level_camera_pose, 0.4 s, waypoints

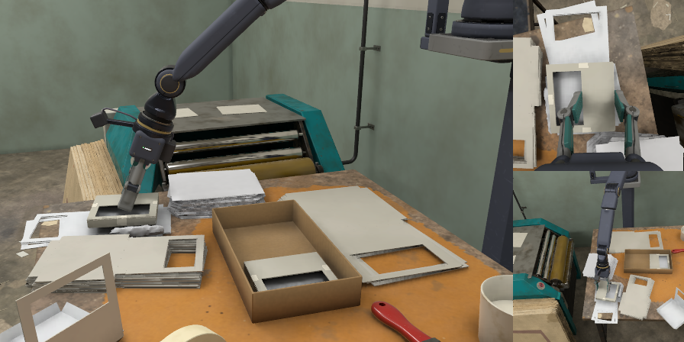R -235 363 875, -39 92 -5, -13 0 99, 52. Camera 402, 0 34 94, 100 0 0
R441591469461592495487500599052

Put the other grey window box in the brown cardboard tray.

R452576464462592494484500599047
